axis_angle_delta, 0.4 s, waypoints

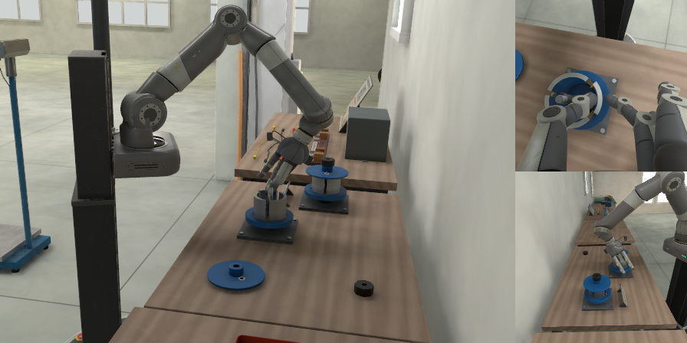R 442 -138 946, -50 3 -86, 21 97 -9, 13, tips 0 -19 176, 30 105 173, 0 17 178, -30 102 173. Base. Camera -3 -1668 1508, 24 92 -31, 97 -24 4

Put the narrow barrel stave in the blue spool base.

position: 0.0 0.0 2.3; rotation: 0.87 0.49 -0.06 0.7; gripper: 1.8; thumb: 0.0 -0.4 0.0; index: 0.0 1.7 -1.3; middle: 0.0 0.3 0.0; ring: 0.0 2.1 -1.5
base: 0.0 0.0 0.0
